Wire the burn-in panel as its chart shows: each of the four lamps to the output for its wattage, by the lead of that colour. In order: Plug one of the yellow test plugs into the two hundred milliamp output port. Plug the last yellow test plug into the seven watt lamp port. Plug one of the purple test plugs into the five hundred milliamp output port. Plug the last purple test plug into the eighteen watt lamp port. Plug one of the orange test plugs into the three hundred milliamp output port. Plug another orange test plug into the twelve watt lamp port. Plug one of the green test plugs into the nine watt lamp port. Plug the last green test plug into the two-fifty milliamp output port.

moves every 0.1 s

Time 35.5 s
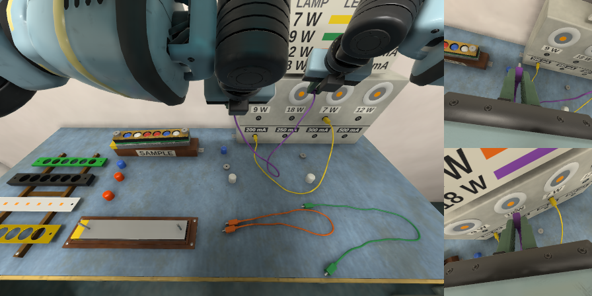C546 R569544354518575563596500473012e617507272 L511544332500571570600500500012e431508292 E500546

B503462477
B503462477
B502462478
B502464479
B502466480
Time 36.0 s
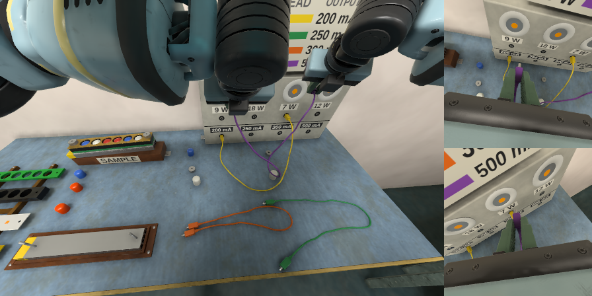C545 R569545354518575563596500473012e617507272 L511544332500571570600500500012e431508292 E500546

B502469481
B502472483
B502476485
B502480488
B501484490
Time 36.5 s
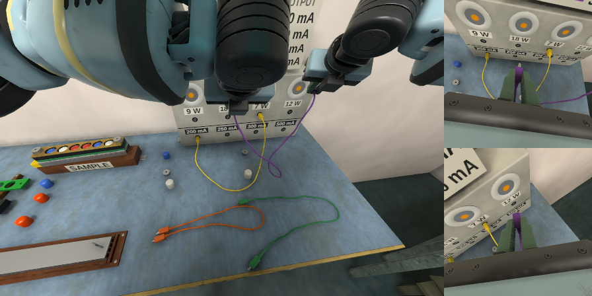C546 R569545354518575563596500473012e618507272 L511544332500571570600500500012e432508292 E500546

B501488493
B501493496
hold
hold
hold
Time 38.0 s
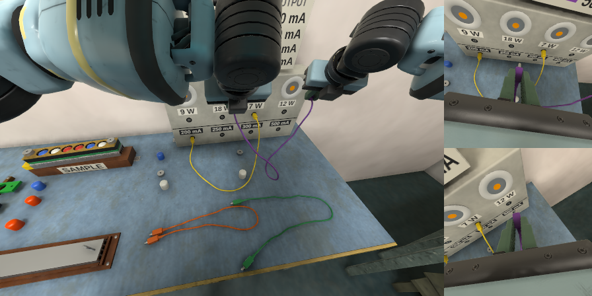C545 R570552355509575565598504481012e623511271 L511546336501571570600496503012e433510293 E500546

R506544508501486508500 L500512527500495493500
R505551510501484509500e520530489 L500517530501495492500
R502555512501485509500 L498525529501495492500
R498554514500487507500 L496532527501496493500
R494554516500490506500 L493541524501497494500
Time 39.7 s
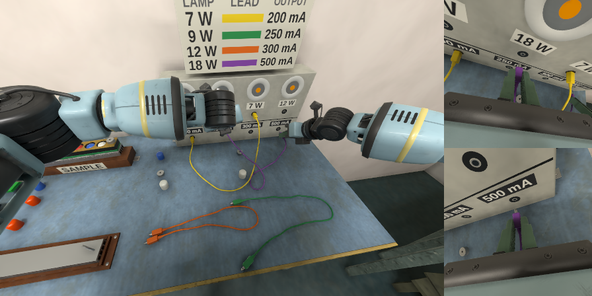C546 R567600369472573562596523515012e625537275 L506578359506569572596476515012e429533298 E500546

R500499505 L500499506
R500499507 L500499508
R499499510500501500500 L499499510
R498500511501501500500 L498499511501501500500
R499500512 L496500513
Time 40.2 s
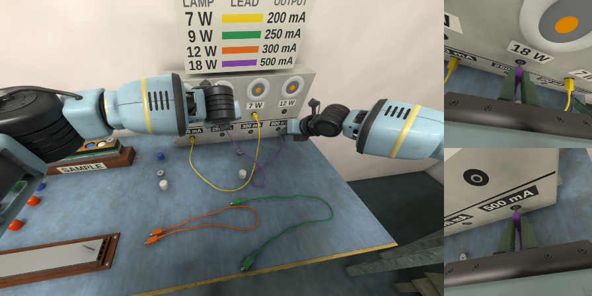C546 R567600373473573563596523514012e622537277 L506578364506569572596476514012e429533298 E500546

R499501512502500500500 L495501513501500500500
R498500514 L494500514502498501500
R498501515502501501500 L493501516503498501500
R499501513 L493501515
R499501513 L493501515
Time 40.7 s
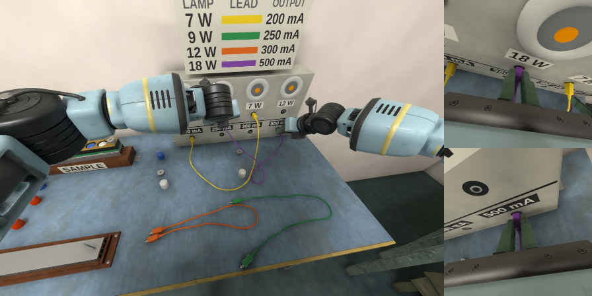C545 R566600377473573563596524514012e620539281 L505578368507569572596476513012e430534300 E500546

R499501513
hold
hold
R499500508502500500500 L496501509502499500500
R500500503501500500500 L498500504501499500500
R500500501500500500500 L499500501
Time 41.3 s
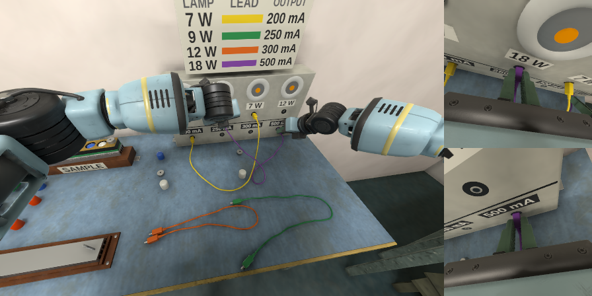C545 R566600376473573563596524514012e621538279 L506578366507569572596476513012e430534299 E500546

R500500499 L500500499500499500500
hold
hold
hold
L500500499
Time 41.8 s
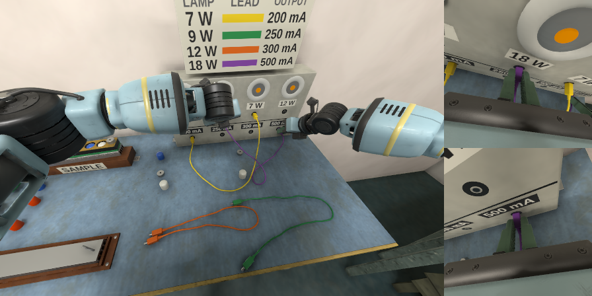C546 R567600375473573563596524514012e621538278 L506578366507569572596476514012e430534298 E500546

R500500499500499500510 L500500499500500501510
hold
hold
hold
R500498498 L500499499
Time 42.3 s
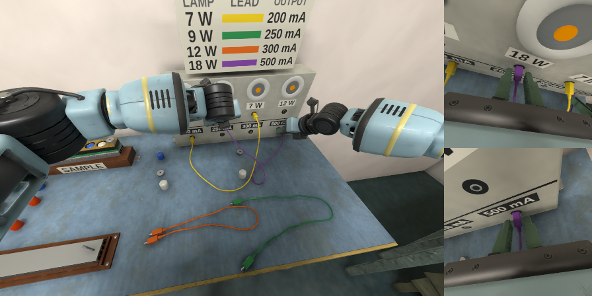C546 R567600375472573562596524515022e621538278 L506578366506569572596477514022e430534298 E500546

R501495494 L501497497
R502489488500501500505e508489492 L501494493500500499503
R503483480e513487487 L502490489
R504476470500500499508 L502486484500499500506
R506472461 L503485480
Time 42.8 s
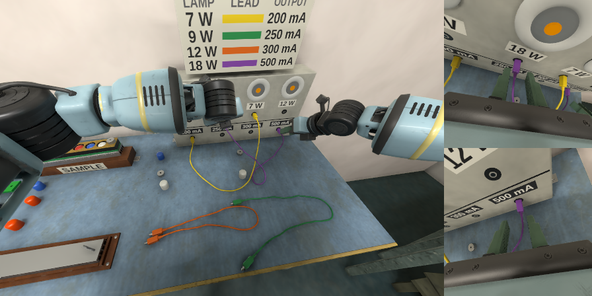C546 R568591364473573563596523514033e627534272 L507573360506569572596476514028e429531298 E500546

R508468457500500500506 L504483478500500500505
R508468453 L504485476
R508467451499499500506 L504488474500500500508e499488499
R508468450 L505492473
R507471454500500500504e518497463 L505495473500500500506
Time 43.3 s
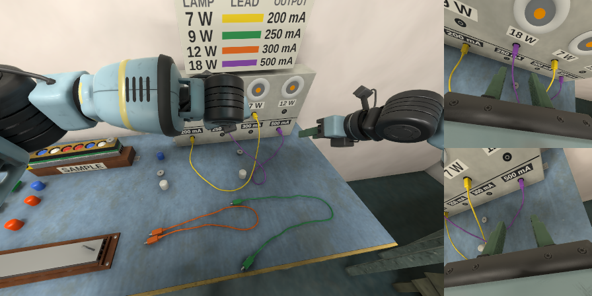C546 R572575342473573562596523514045e641530253 L509567348507569572596476514041e428526297 E500546

R506474460e514497467 L504498475
R504481470 L503499481500500500503
R503489480 L502500488
R502493490 L502499494
hold
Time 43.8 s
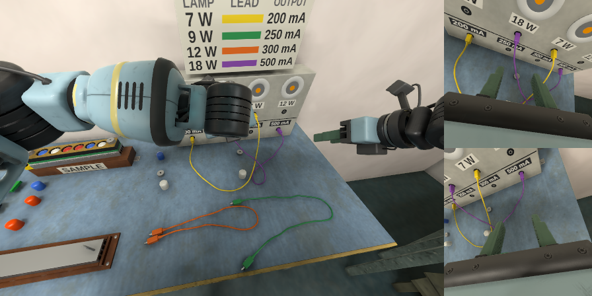C545 R574566327473573563596523514049e645530241 L510566339507569572596476514050e429525297 E500546

R500500499
hold
R500500500
B500499502
B501495506
B501488513
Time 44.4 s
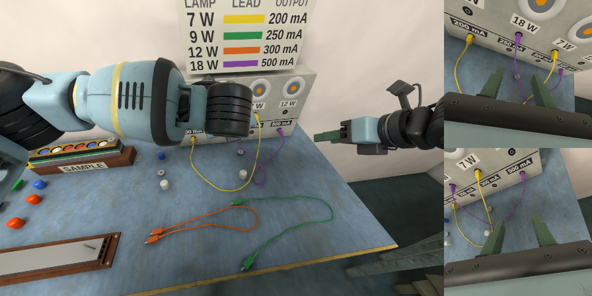C545 R574566327473573563596523514049e646530240 L510566339507569572596476514050e429525297 E500546

B502482520
B503477527
B504472532
B504469536
B505466539
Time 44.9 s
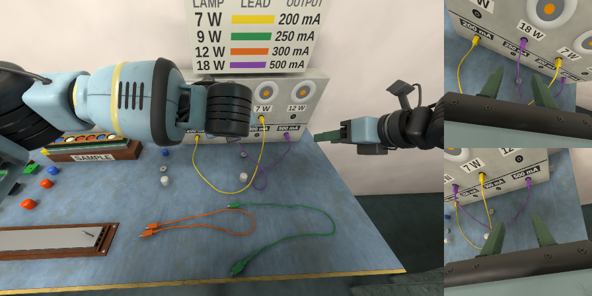C546 R574566327473573563596523514049e644530238 L510566339507569572596476514050e429525298 E500546

B505465541
B505464542
B505465541
B505467539
B505469536
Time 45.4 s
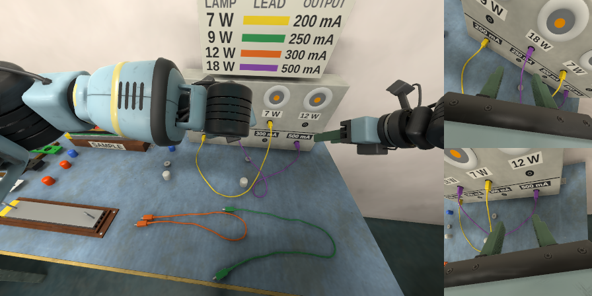C545 R574567327473573563596524514049e644530239 L510566339507569572596476514050e428525298 E500546

B504473531
B503478525
B502484520
B501489513
B500495506
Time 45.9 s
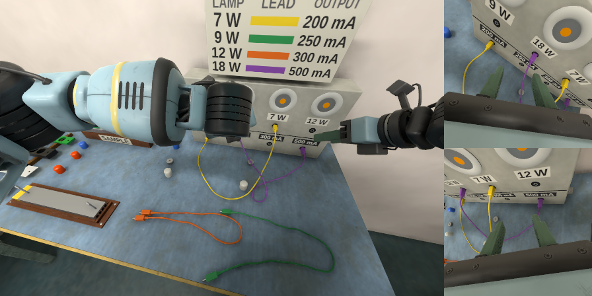C546 R574567327473573563596524514049e645530240 L510566339507569572596476514050e429525297 E500546

hold
hold
hold
hold
hold
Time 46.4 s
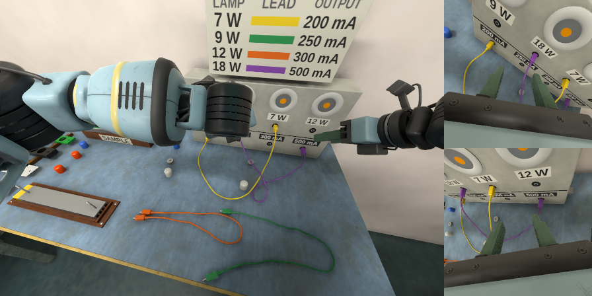C546 R574566327473573563596523514049e645530241 L510566339507569572596476514050e429525297 E500546

hold
hold
R497500501500499500500 L496502497499497500500
R492501502501497499500 L490505493498492501500
R485501503502495498500 L480510487497485502500
R478501504502493497500 L471515480495479502500
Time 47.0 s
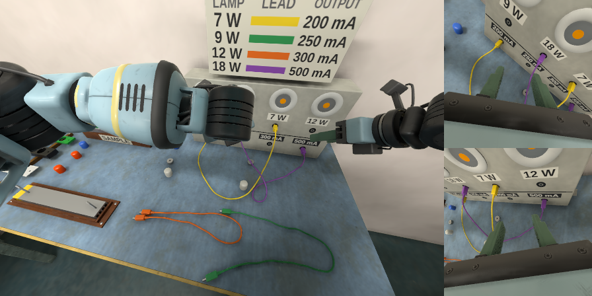C546 R571567328471573563596522518049e644529243 L505569336497571571594478526050e429525297 E500546

R471501505502491496500 L463520473493473502500e503498499
R465502506503489495500 L457523469492467502500e504487498
R463502506504488495500 L455524466492464502500e505483497
R463502505505487496500 L456524463493462502500e504479496
R464504502505488496500 L459524460494462505500e512476495
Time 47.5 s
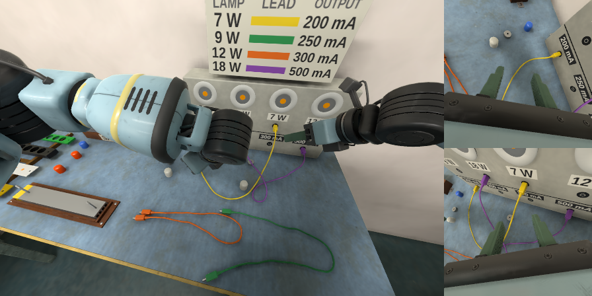C546 R553568331465571561591512538049e638525257 L484581319459578547564487576050e431520296 E500546

R464504500504488497500 L463522457496462507500e519474494
R463504499504488497500 L467523455497464509500e522479495
R464503499505488497500 L470524455497466509500e522486496
R468504499504490497500 L476524461496472508500e513498500
R474503499504492498500 L481522469496479505500
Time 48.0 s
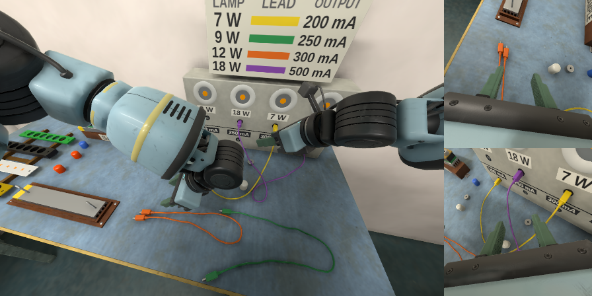C546 R534570331457569558582503557049e628523269 L466593297430571508508497600050e440511294 E500546

R482501500503494499500 L487516479497487503500
R490502499 L492511487499493501500
R496500499501498500500 L497506494
R499500500
R500500500500500500500 L500500500
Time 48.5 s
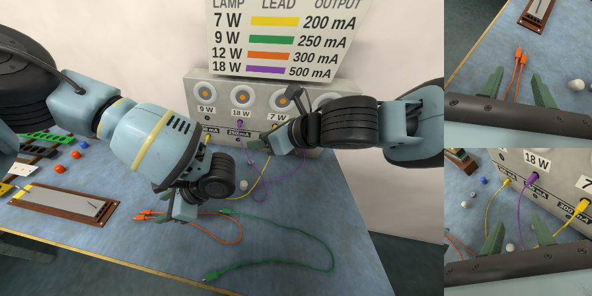C546 R528570330454568557578500563049e625523273 L462598291428569497495499600050e439515296 E500546

hold
R500500500
L501501500500500500466
L504504498
L507508496
L510513495
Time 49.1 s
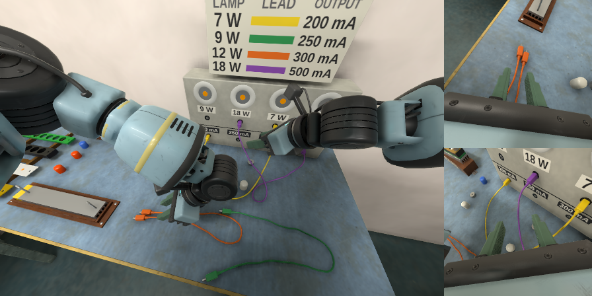C546 R528571330454568557578500562049e625523273 L464600290428569497495500600020e441516296 E500546

L511517495
L510518495
L507517496
L503513498
L499509500
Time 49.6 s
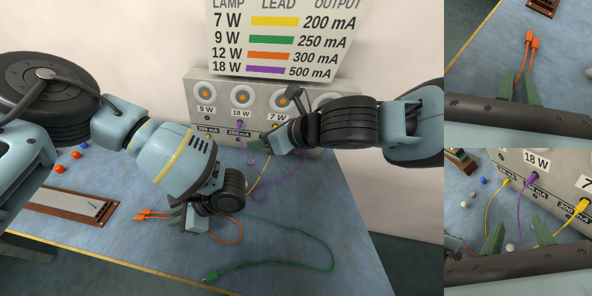C546 R528571330454568557578500562049e625523273 L468608288428569497495500600016e446524297 E500546

L491504500
L484502498e488497500
L478500497e484492499
L475500497
L475500496
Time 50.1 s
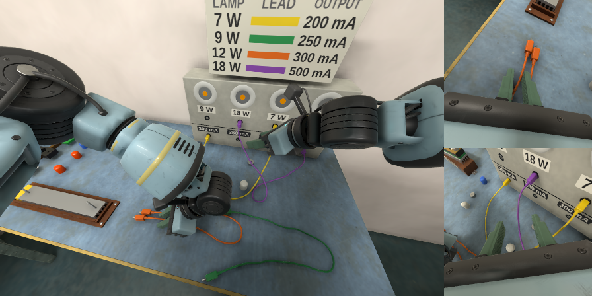C546 R528570330454568557578500562049e625523273 L459609287428569497495499600016e440522297 E500546

L478500495500500500484
L486499494
L492499493
L497500493
L499500493499500500516
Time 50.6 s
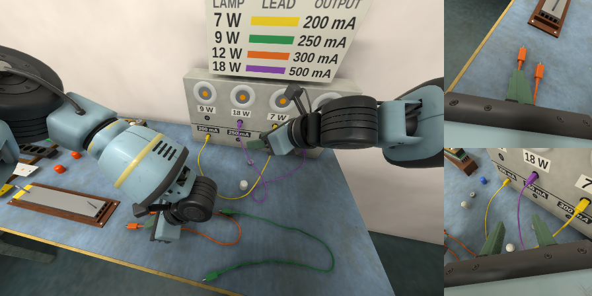C546 R528570330454568557578500562049e625523273 L452609284428569497495499600000e434521297 E500546

hold
L500500499500500500500
hold
hold
L500497500
L499493500500500500511
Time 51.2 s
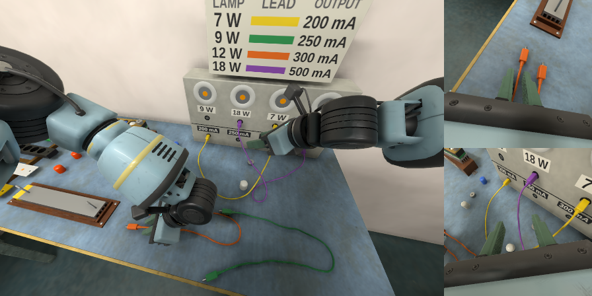C546 R528570330454568557578500562049e625523273 L452609283428569497495500600016e434521297 E500546

L496488500
L492484500500500500524
L489481501
L488482502500500500509
L490487502
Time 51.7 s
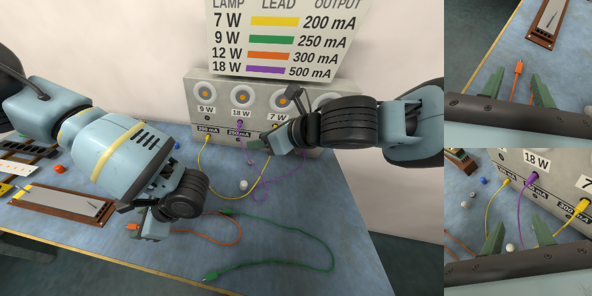C546 R528570330454568557578500562049e625523273 L448601283428569497495500600050e427514294 E500546

L492492501e493492496
Le497495498
hold
L500500500
hold
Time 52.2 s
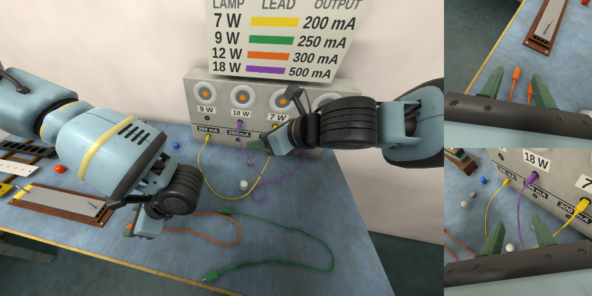C546 R528571331454568557578500562049e625523273 L446599283428569497495500600050e425512293 E500546

L499500500500500500476
L498501500500501500500
L496503501500502500500
L494506501500504500500
L493510500500505500500
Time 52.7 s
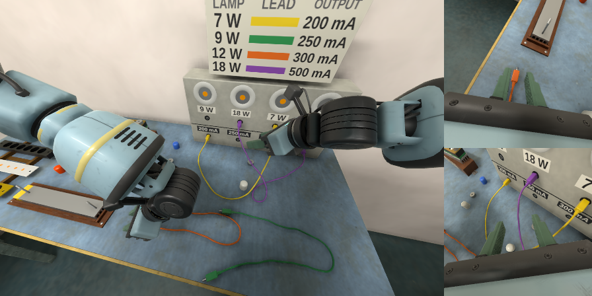C546 R528571331454568557578500562049e625523273 L444600284428569500500500600026e424513293 E500546

L493514500500504500500
L494518500500503500500
L497518500
L499516500
L500512500
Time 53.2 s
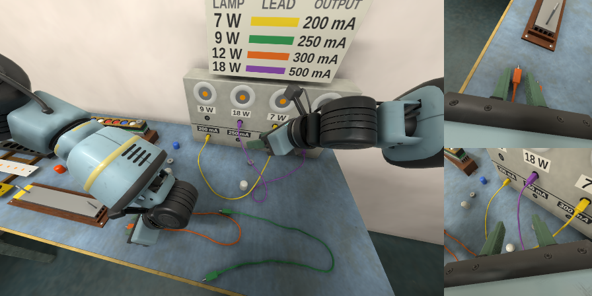C546 R528571331454568557578500562049e625523273 L442609284428569502503500600026e425519295 E500546

L500508500
hold
hold
L500502500500500500474
hold
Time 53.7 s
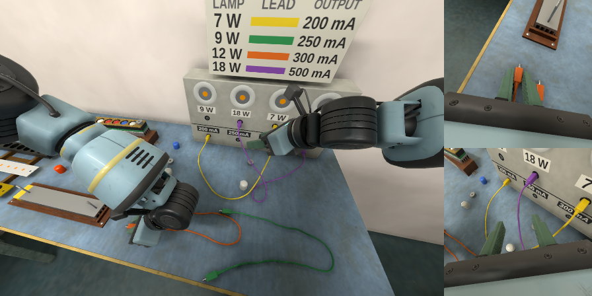C545 R528571331454568557578500562049e625523273 L442610284427568502503500600013e426520296 E500546

hold
hold
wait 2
R495502498500498500500 L500498501e500495499
R488504495500496500503 L500493501e498491498
R477507489500493500500 L499483501500501500500e496485495
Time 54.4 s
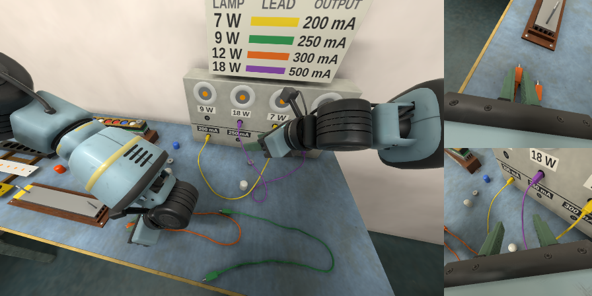C546 R526572330453568556576500565052e624524274 L442609284428569502503500600012e426519295 E500546

R466511484500490500503 L499475503500502500500e493478492
R455516479500487500500e474504523 L497467509500505500500
R448517477500484500500 L494461516500508500500
R444518475500483500500 L490459524500511500500
R444518474500483500505 L488459530500514500500
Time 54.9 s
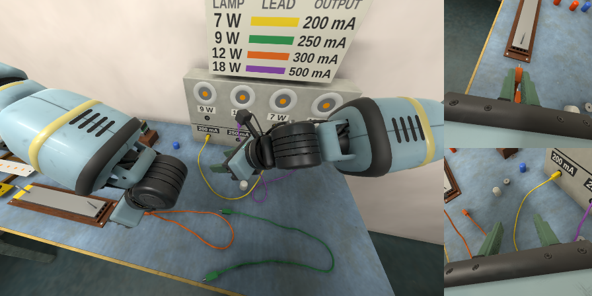C546 R502580319441568542558500582055e609526286 L439591290429569511515500599012e418504288 E500546

R444516473500483500500 L488458534500517500500e468479476
R443515473500482501503 L487458535500518501500e463489477
R443514474500482501500 L485459535501518501500e464492476
R443514474500482500500 L485458536501518501500e463498476
R445515474500484500500 L486459536500518500500e465502476
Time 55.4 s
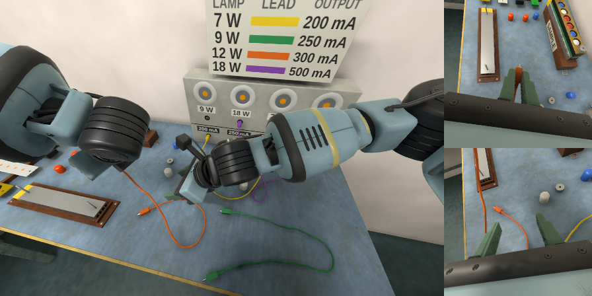C546 R468588303429568519526500597063e584530296 L432566311437569535549500587012e399497275 E500546

R447517475500485500503 L486461535500518500500e467509479
R455517479500488500500 L488465531501516501500e474506482
R465517483500491500500 L490472525500513501500e481507487
R477514489500494501500 L494479518500509500500e487508492
R487510494 L497488510500505500500e492506496
